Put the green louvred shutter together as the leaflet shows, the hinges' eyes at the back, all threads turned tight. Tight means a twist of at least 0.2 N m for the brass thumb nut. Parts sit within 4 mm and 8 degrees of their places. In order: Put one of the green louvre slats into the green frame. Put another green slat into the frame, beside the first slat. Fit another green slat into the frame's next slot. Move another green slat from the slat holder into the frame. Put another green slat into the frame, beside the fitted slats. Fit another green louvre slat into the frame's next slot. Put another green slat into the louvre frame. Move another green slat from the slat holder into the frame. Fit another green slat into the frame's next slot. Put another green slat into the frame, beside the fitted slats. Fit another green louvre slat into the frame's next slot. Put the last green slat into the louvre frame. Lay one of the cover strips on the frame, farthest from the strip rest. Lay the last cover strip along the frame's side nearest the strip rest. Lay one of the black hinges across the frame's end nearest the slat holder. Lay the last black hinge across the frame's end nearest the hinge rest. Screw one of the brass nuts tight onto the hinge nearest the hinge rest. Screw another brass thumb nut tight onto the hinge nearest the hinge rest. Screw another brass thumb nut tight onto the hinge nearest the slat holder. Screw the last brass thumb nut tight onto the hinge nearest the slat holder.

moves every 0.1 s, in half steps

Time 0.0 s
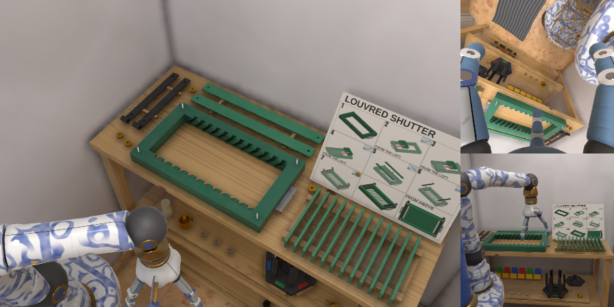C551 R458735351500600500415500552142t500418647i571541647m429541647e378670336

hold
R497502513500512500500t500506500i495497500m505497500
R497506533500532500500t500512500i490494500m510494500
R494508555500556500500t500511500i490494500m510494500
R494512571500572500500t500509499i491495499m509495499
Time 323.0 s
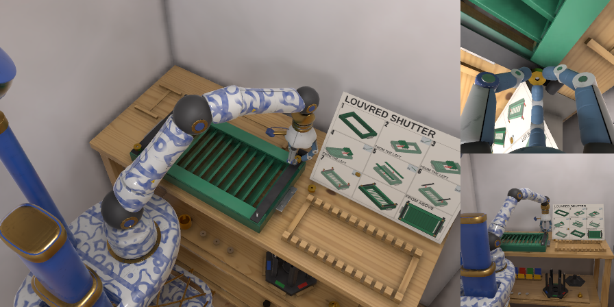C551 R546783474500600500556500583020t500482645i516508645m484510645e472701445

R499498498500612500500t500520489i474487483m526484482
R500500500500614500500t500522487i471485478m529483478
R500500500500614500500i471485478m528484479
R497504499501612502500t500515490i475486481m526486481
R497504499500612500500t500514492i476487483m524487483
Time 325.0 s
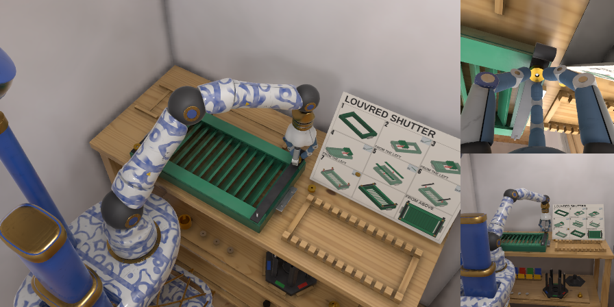C551 R545781474500600500573500432024t500479646i517510645m483509646e469702453

R500500500500386500500t500497501i504502501m496503501
R500500500500386500500i501500500
R500500500500386500500
R500500500500386500500
R500508500500386500500
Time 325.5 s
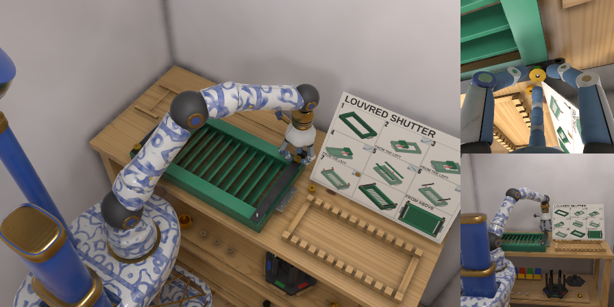C551 R545781474500600500596500529031t500476647i520512647m479512647e470701447

R500516500500392500500
R500514500500432500500
R500506500500474500500
hold
hold
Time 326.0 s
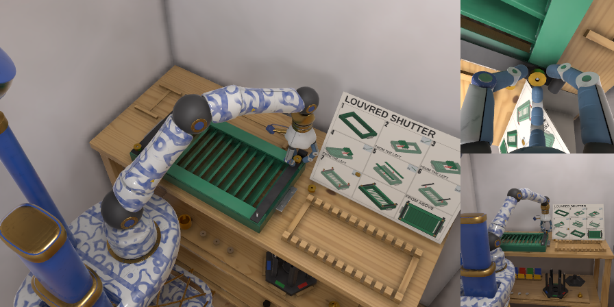C551 R546783474500600500568500573031t500476647i520512647m479512647e472701445

Rt500503500i497499500m502498500
Rt500505500i496498500m504497500
Rt500505500i496498500
Rt500505500i496497500m505498500
Rt500505500i499500500m505498500
Rt500504498i495497497m505497497
Rt500511494i484491491m515491491
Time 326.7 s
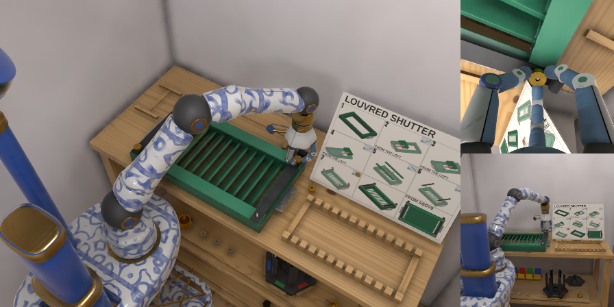C551 R545783474500600500569500573022t500482647i517510647m484510647e472701445

Rt500515492i480488488m519489488
Rm518489489
hold
R500498500500506500500i482490490
R500498500500530500500
R503498501500556500500
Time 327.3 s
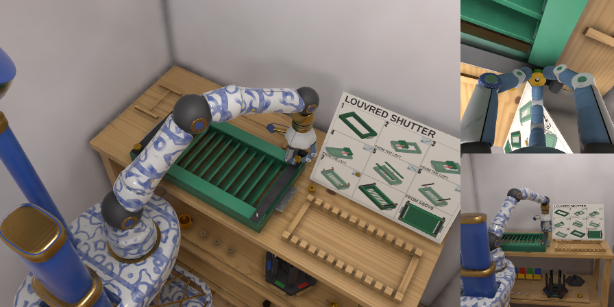C551 R546783474500600500575500566019t500483646i516508646m485509646e472701445

R503498501500568500500
R502498499500570500500i481492490
R502498499500572500500t500517491i478491487m518487488
R502498499500572500500t500519490i474491485m520484486
R502498499500572500500t500520488i471492483m521482484e490502521
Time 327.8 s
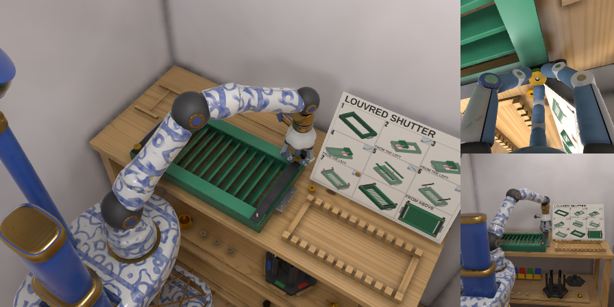C551 R546783474500600500600500509019t500483646i518504646m487511646e471702449

R502498499499570498500i470495484m520481484
R502498499499558498500i470498484m520480484
R504498498500542500500i470500485m519479484
R504498498500534500500i470501485m519478483
R503500496498532501500
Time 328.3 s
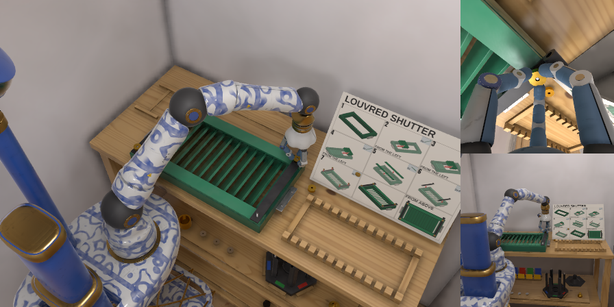C551 R545783474500600501593500464018t500483646i517501645m487512646e469702452

R503500496498532501500i469503485m519476483
R503500496498534501500
R503500496498534501500t501520489i469504485m518475483
R503500496500534500500
R502498495500532500500t501520489i468506485m518473482
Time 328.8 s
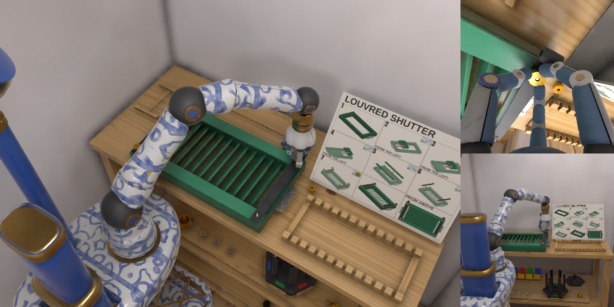C551 R545783474500600501579501439018t500483646i517502645m487512646e469702453

R502498495498532501500
R502498495498534501500
R502498495499534498500t501520489i468506484m517472481
R502498495500534500500
R499498494500534500500
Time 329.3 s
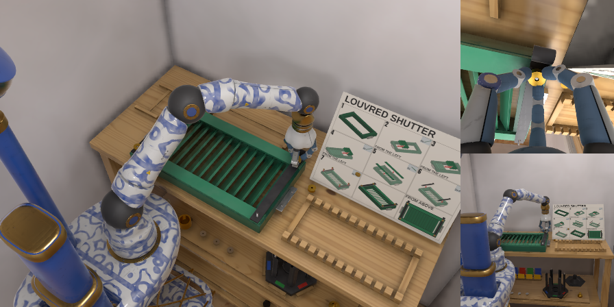C551 R546783474500600501559500419019t500482646i511513645m486509646e468703455

R500498496500534500500t501522488i476493486m517474482
R505500497499530498500t501522488i499482496m516493491
R508498494500518500500t500519490i505486501m517505495
R508498494500508500500i503489500
Rt500521488i497491497m519503492
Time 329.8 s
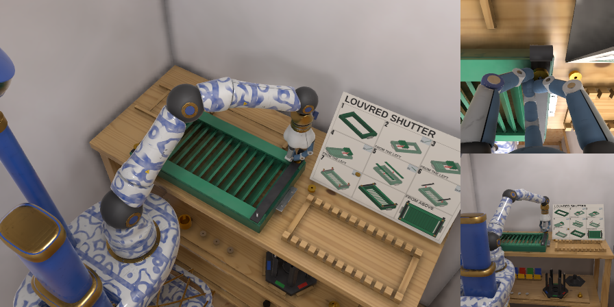C551 R544783475499600501542501409006t500486646i494503636m492491639e468703456

Rt500523488i494490495m521502491
R508500494499500498500t500524487i492492495m520500491
Rt500516491i500497500m513503496
R509502491t500499497i516506506m498512503
Rt500488499i526512508m485519506
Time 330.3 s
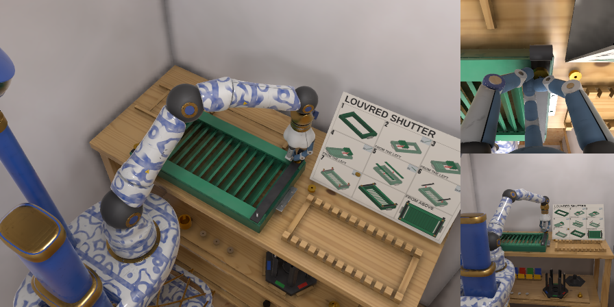C551 R544783475500600501542501409006t500486647i495503638m492491640e467703456

Rt500487500i527512509m483520507
Ri528512509m483523507
Rt500496501i526511508m492515503
Rt500499500i526512508m499505501
R503508501t500501500i526512508
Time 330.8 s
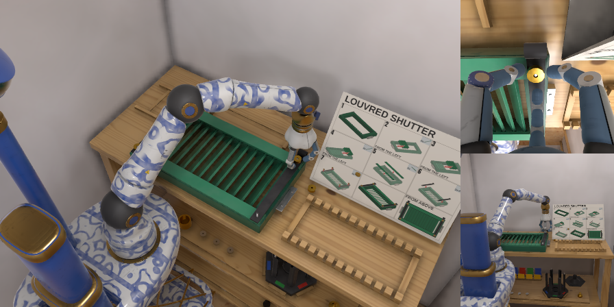C551 R546783473500600500541500409043t500472647i527515647m475516647e468703456

R499498503i502501501
R497490504i491496498m501499499
R499488503i489495498
R500488500
hold
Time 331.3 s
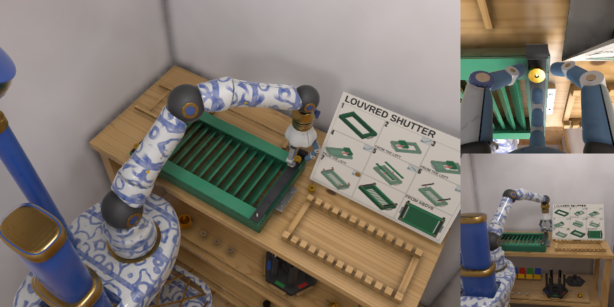C551 R545781474500600500541500409039t500473647i525514647m477514646e467703456

R500496500
hold
hold
Rt500504500i496498500m501499501
Rt500503499i496498499m502498500
Rt500510497i487493495m511493496
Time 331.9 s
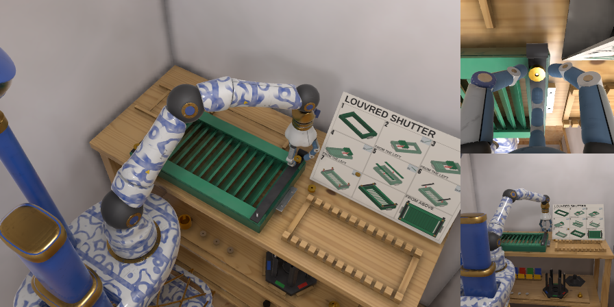C551 R545781474500600500541500409034t500476647i522512647m477513647e467703456

Rt500501500i498499500m501499500
R500500500500492500500t500506498i493496497m507496497
R500500500500456500500t500496501i504503502m497502502
R500500500500418500500
R500500500500398500500i505503502
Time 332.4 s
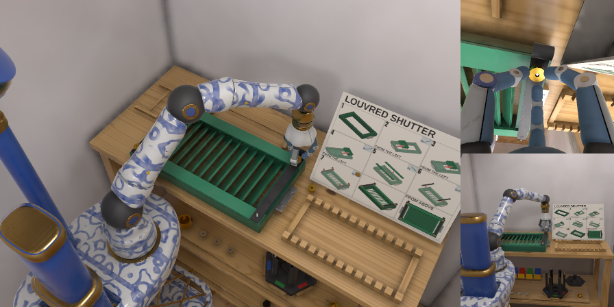C551 R545781474500600500567500426027t500478646i518511646m481511646e468702454

R500498500500394500500
R500498500500394500500
R500500500500394500500
R498500501500394500500
R498500501500394500500
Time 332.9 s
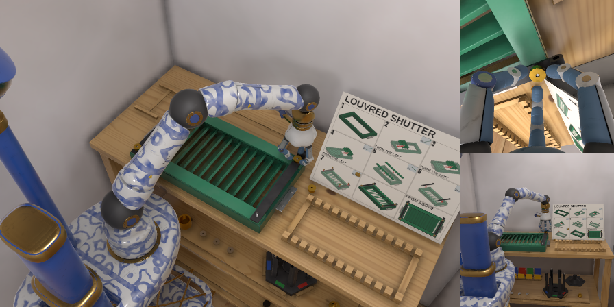C551 R545781474500600500599500514031t500477646i520512646m480512647e470701449

R500498500500394500500
R502500499500394500500
R500510500500394500500
R498518501500402500500
R498514501500438500500
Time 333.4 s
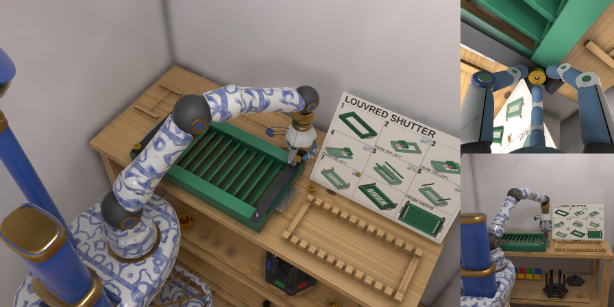C551 R545782474500600500546500589031t500477646i520512646m480512647e472700444

R500504500500476500500
hold
hold
Rt500502500i498499500m503498500
Rt500504500i496497500m504497500
Rt500504500m505497500
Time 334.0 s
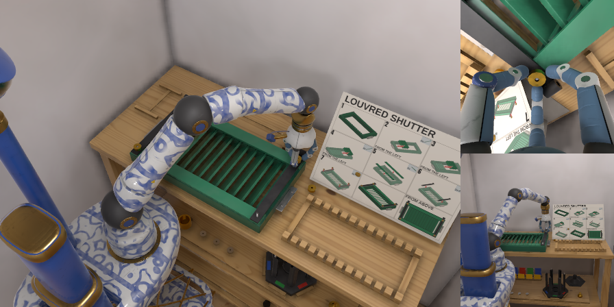C551 R545783474500600500537500593027t500479646i518511647m482510647e473700444

Rt500504500i496497500m505497500
Rt500504500i496498500m500500499
Rt500501500i499500500m503499499
Rt500508496i489494494m513493493
Rt500514493i482490489m521488488
Rt500514493i482489489m521488488
Ri482490489
R500498500500502500500
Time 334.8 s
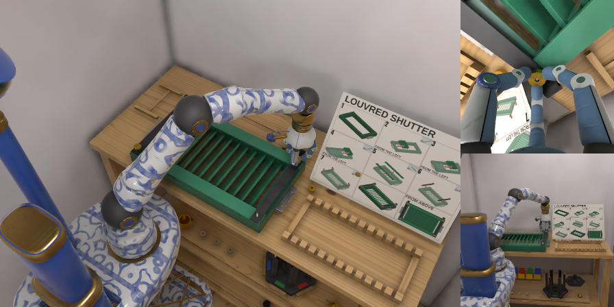C551 R545783474500600500537500593019t500482646i515508646m484509646e473701444

R501498502500512500500t500515493i481490489m521488488
R501498502500524500500t500513494i482491490m520489489
R501498502500530500500t500515493i481491489m521488488
R501498502500532500500t500514493i481493490m519488489
R501498502500532500500m518487489
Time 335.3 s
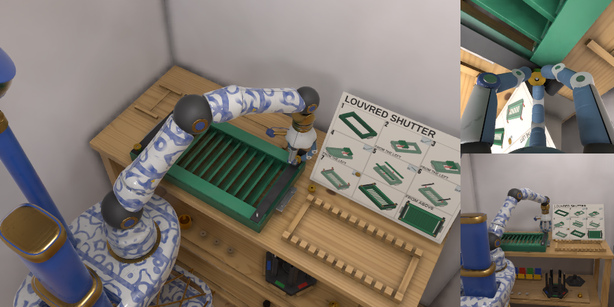C551 R546783474500600500557500582019t500482646i516505646m486510646e472701445

R501498502500530500500t500516492i477494487m519485487
R500498500500530500500t500518490i474494485m521483485
R500498500500532500500t500520489i471494483m522480483
R501498502502532499500m521479483
R503498501502532499500i470496484m520478483
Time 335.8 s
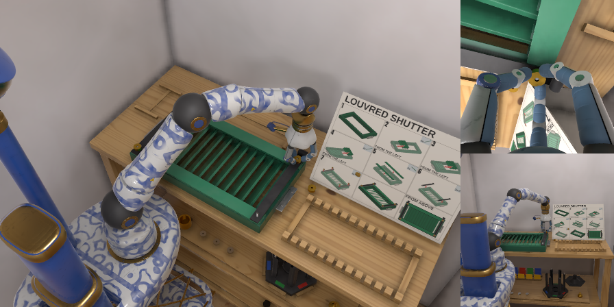C551 R546783474500600500578500563018t500483646i517502645m489513646e472701446

R502498499500532500500i470498484m520476483
R503498501500532500500i469500484m518475483
R503498501500532500500
R503498501499532498500i468503484m516472483
R503498501499522498500
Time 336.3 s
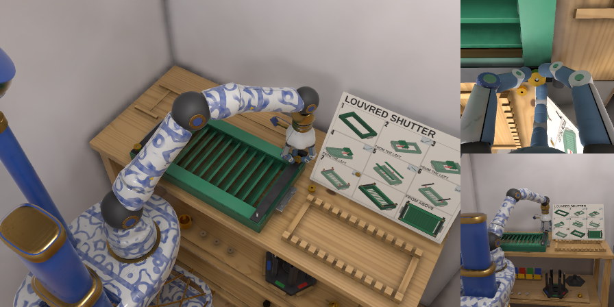C551 R546783474500600500591500542019t500482646i517501645m490514646e471701448

R502498499t501520489i468504484m515470482
Rt501520489i473501485m516469481
Rt501521489i477497487m516469481
Rt501516492i483497491m516476486
Rt500506498i494499498m506493497
Rt500499500i501500500m500501500
Ri500501500m499500500
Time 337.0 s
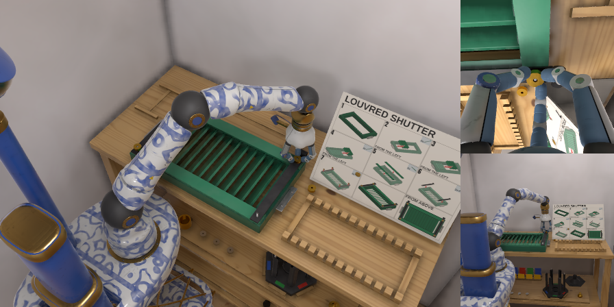C551 R546783475500600500592500539019t500481646i512508645m488514647e471701448

Rt500499499i500501499m498500499
Rt500498499i500502499m497500499
Rt500496500i503504500m493501500
Rt500495500i505505500m492499500
Rt500497500i507505501
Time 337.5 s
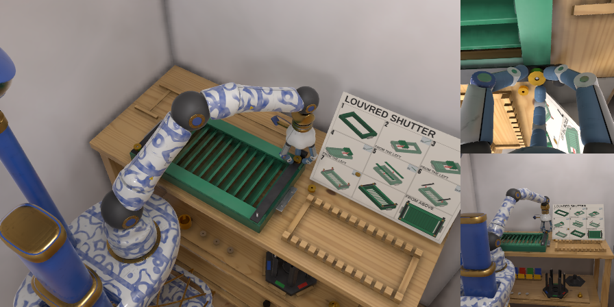C551 R546783474500600500592500538029t500476646i517510645m482515646e471701448

Rt500499501i507505502m497498501
R501496502i507505503
R501478502i507505503
R502462499500498500500i507505503m500499500
R510470484500492500500i504503501
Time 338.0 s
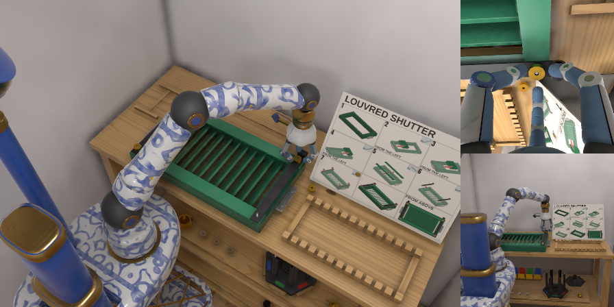C551 R546779474501600500592499539036t500475647i524514647m479513647e470700447

R518494466501486502500i499499500
R525522453501482502500i497498499
R526540451500480500500i497498499
R525546449499478498500
R525544449499478498500i499499500
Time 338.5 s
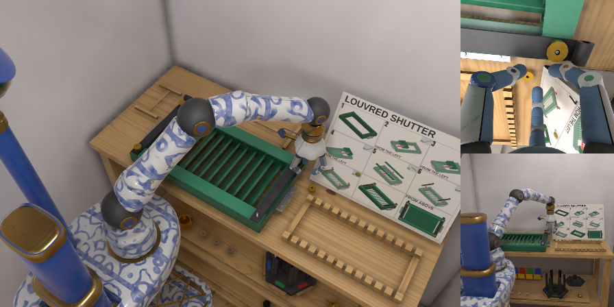C551 R551783464500600500586500551035t500475647i523513647m478513647e475702443

R524540454500482500500
R519534463500486500500
R511520478500492500500
hold
hold
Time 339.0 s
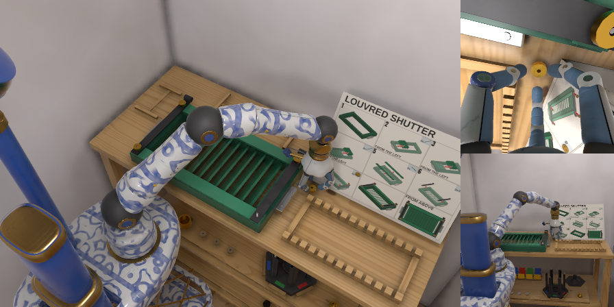C551 R556791455500600501579500562034t500475647i522513647m478513647e480705439

hold
R501512502
R503524505
R503528505
R501522502
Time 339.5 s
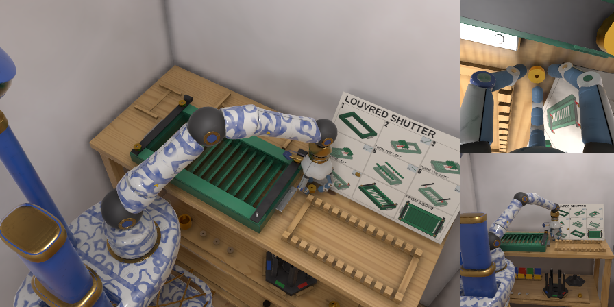C551 R556796456500600500579500562034t500475647i522513647m478513647e481707440

hold
R500504500
R500500500
hold
Rt500504500i497498500m503498500
Rt500506500i495497500m505497500
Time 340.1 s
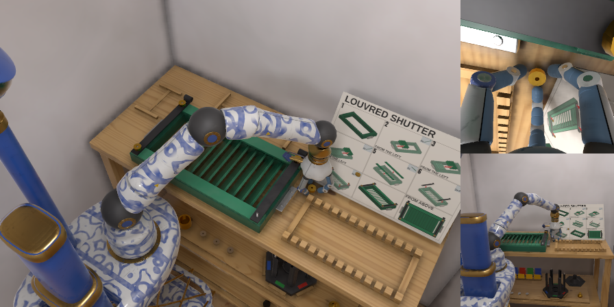C551 R556797456500600500579500562034t500475647i522513647m479513647e481707440

Rt500506500
Rt500504498i495497498m505497498
R500494500t500511496i487493494m513492494
R500472500t500501500i499499500m501499500
R500446500t500502499i498499499m503498499
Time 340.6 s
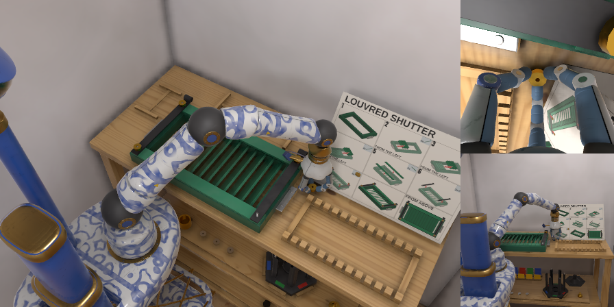C551 R556795456500600500579500562021t500482647i516509646m484509647e480707440

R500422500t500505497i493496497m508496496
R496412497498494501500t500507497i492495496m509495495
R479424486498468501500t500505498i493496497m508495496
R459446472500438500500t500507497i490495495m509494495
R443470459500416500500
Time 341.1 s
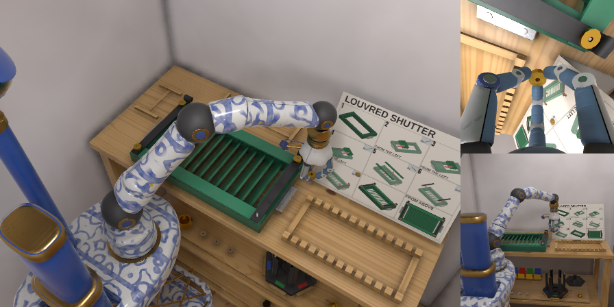C551 R552776453500600500563500578020t500482646i516509646m485509646e473698436

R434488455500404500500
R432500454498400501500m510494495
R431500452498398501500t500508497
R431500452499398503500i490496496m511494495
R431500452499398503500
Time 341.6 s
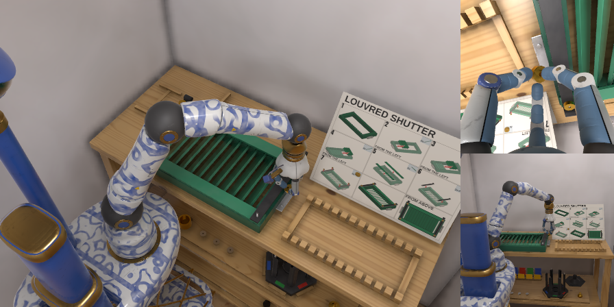C551 R534775440501600500477500597009t500487644i511506643m489506644e458686425

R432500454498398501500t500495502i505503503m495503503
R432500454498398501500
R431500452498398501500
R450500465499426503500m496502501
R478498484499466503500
